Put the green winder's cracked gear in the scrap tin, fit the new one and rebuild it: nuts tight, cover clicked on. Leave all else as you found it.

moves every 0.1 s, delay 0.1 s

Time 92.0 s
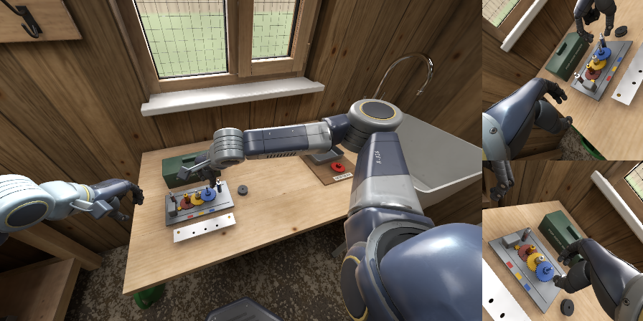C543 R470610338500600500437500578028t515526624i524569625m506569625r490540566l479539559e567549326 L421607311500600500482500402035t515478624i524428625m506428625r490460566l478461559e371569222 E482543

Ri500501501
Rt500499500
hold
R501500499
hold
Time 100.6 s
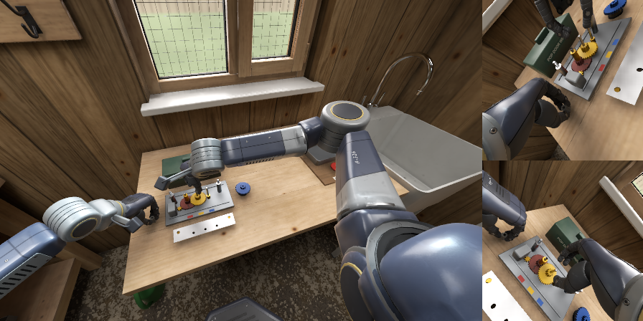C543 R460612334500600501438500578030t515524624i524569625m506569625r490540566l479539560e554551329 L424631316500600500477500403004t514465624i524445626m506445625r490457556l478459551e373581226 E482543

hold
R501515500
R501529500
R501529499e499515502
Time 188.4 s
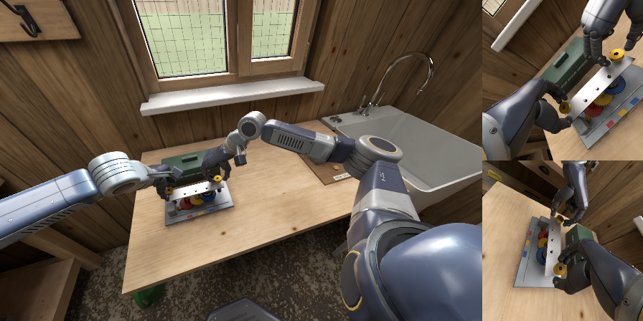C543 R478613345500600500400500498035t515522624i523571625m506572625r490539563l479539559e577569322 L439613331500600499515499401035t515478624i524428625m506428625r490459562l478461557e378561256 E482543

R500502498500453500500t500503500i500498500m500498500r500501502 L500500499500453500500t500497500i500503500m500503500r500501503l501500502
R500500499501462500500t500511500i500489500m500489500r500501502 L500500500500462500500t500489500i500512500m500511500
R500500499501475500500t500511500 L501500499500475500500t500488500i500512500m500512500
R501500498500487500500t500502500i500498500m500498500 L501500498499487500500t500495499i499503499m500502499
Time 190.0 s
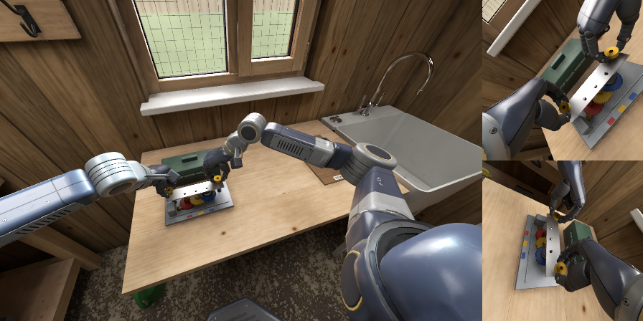C543 R478614345501600500403501523019t514530624i524564625m506563624r491540558l479540553e577575321 L439614331499600500492500400018t516469624i524435625m505436624r490460558l478460553e377559255 E482543

R499499500500539500500i498489497m500491497r499501499l500501499 L501499499500539499500t501478492r500499499l500499499
R499499500500539500500 L501500499500538499500
R500499500500540500500 L501500499500538500500
R500500500500542500500t504524492r500502499l500501499 L501499499501541500500t501486496i498509497m501506498r499499499e509533513
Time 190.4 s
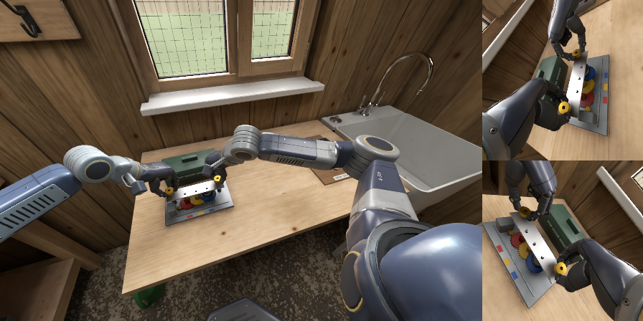C543 R478614345500600499427500569019t514530624i524564625m506563624r490541557l479541552e576569322 L439614331500600499444499417018t515469624i524436625m505436624r490459557l478459552e375564249 E482543

R500500501500546500500 L501499499500545500500l500500499e515534522
R500500501500550499500 L501500498500549500500t502484495i498510497m501507498r500498499
R500500501500550499500t504521493i499491497m500493497 L501500498500549500500t501487496i499508498m500506498
R500499500500523499500t502509498i499497499m500497499e473501504 L501499498500522500500t501494498i500503499m500502499r500500501
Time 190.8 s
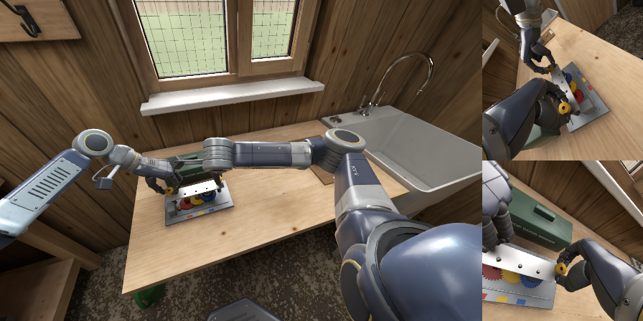C543 R478614345499600500497500600019t513529624i524563625m506563624r490543556l478542551e560568328 L439614331500600500402500480019t514470624i524436625m506436625r490457556l478458551e381576258 E482543

R501498500500488499500t501500500i500501500m500501500 L501499498500487501500t501500500i500499500m500499500r500501500l500500501e494498491
R501498500500465499500t502499500i500503500m500502500 L501499498500464501500t501501500i500497500m500498500
R501499499500453499500t501499499i500504500m500504500e545500489 L501498498500454501500t501502500i500496500m500497500e483494472
R502499500500451500500t499498499i500505500m500504500 L500498499500453500500t501503500i500496500m500496500
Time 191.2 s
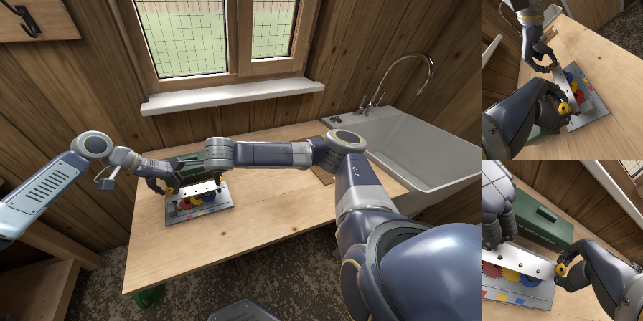C543 R478614344500600500474500597023t514526624i524564625m506565624r490543556l478542551e561569328 L439614331500600499410500457023t513472624i524434625m506434625r490458556l477458551e381576257 E482543

R503499500500455500500t500495500i500505501m500505501r500500503l500499501e537497487 L500499500501456500500t501506500i500495500m500494500r500501504l501502502e489482482
R502500500500458500500i500504501m501504501r500498506l501498505 L501499500501459500500l501501503e494486491
R501500500500459500500i500503501m501503501r500499504l500498504 L501499499500460500500m501498500r500501507l501502505
R500499500499459501500t501499500i500502500r500498506l501499506 L500499499500460500500r500501505
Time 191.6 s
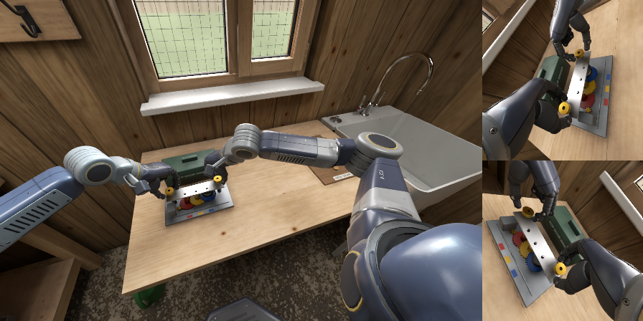C543 R478614345501600500419501559033t514522624i524570625m506570625r490542560l478540553e576567322 L439613331500600500455500411034t514477624i524429625m506428625r490459559l478460554e375570249 E482543

R500499500499459501500m500501500r500500503l500499504 L500499500500460500500r500500504l500500502
R501500500500458500500l501499504 L501500500500459500500r500500502l500500502
R501500499500456500500r500500502l500500502 L501500500500457500500r500500502
R500500499500454500500e472506510 L501499499500454500500e522495540
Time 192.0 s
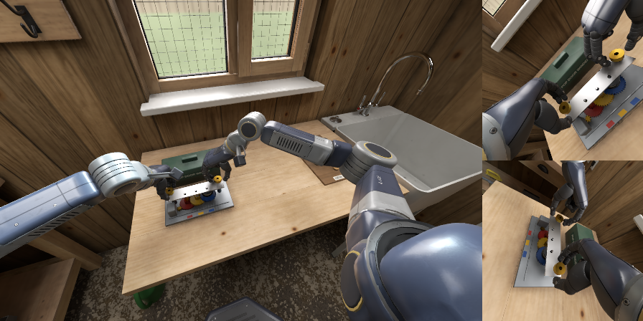C543 R478614345501600500400501507035t515522624i524571625m506571625r490541563l479539558e576573322 L439614331500600499508499400035t514478624i524428625m507428625r490459564l478460557e378567256 E482543

R500500499500453500500t500503500i500497500m500497500r500499502 L500500499500453500500t501497500i500503500m500503500r500500502l501500502
R500499499501462501500t500511500i500488500m500488500 L500500499500463501500t501489500i500511500m500511500
R500500499501474501500t500511500 L501501499500475501500i500511500m500512500e519499522
R501500498500487500500t500509500i500494500m500494500 L501500498500487500500t500497500i499502500m500501500
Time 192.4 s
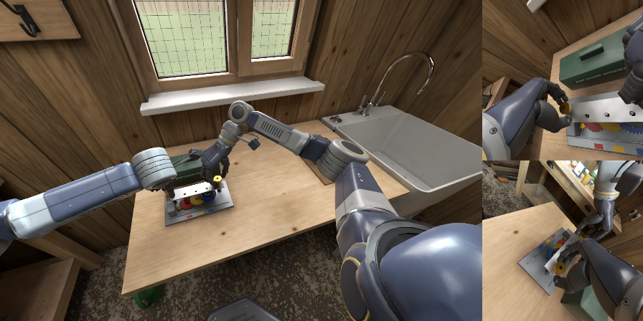C543 R478613345499600500419499441023t515527624i524566626m506565626r490540566l478539559e564575325 L439613331500600501569500428023t515473624i524434625m507434625r490459566l479461559e389566271 E482543

Rt501502500i499496499m500498499 Lt501494498i499501499m499502498r500500498l500500499
Rt502512496i498492497m500494497r500500498l501500499 Lt502484495i498505498m499507496r500500497l500500497
Rt503521493i498487496m499489495r500500497l501500497 Lt502481494i498509497m499510496
R501500499501502499500t503524491i498485495m499488494 L500500499499502500500t501488496i499508498m500508497r500500497l501500497
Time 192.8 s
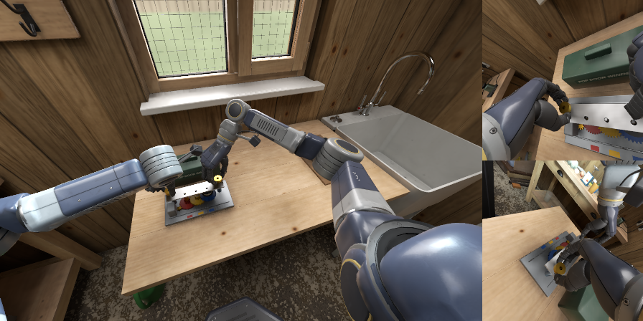C543 R478613344500600499424499435020t514529624i524565626m506563626r490540565l479539559e561575326 L440613331500600500574500433020t515469624i524435625m506434625r490459564l479461558e391565274 E482543

R501500499501520499500t503525491i498484495m499487494r500500497e518500495 L500500499499520500500t501486496i499510497m500509497r500500497l501499498
R501500499500541500500r500500497l501500498 L500499499500541500500l501499498
R502500499500548500500i497484495l501500498e538498487 L500499498501549500500t501483495m500510497r500500497l500500498e469503458
R501500499500548500500t505524491m500488495r500500497l500500498 L501500499501548500500t501480493i498511497m500511496l500500498
